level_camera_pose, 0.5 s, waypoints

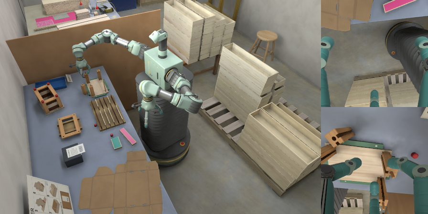R -665 1295 1667, -2 100 0, -4 0 100, 52, tips 0 -34 147, 29 17 146, -30 17 147. L -72 1124 1020, 0 100 0, -76 0 65, 142, tips 0 82 147, 71 -41 147, -71 -41 147. Base. Camera 1444, 0 72 70, 100 0 0
R334824667498600500496500600052t500500500i500500500m500500500 L482781505500600500424500565142t500500500i500500500m500500500 B500500500

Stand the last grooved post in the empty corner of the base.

R334829643500600500548500588052
